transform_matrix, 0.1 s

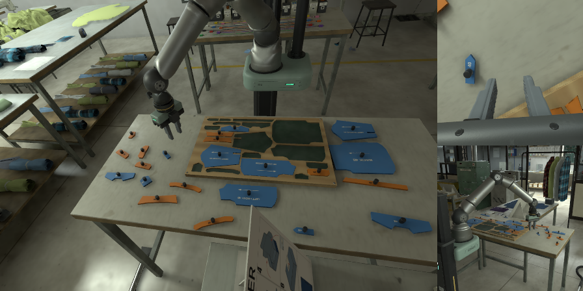R 522 -328 68, 0 0 -100, -87 49 0, 33. Base. Camera 1103 19 616, -68 -21 -71, -18 98 -12
matrix: -0.488 -0.873 -0.003 0.522 -0.873 0.488 0.002 -0.328 0.000 0.004 -1.000 0.068; gripper: 0.033
base: 0.000 0.000 0.000

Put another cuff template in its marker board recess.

matrix: -0.362 -0.932 0.004 0.544 -0.932 0.362 -0.003 -0.387 0.001 -0.005 -1.000 0.067
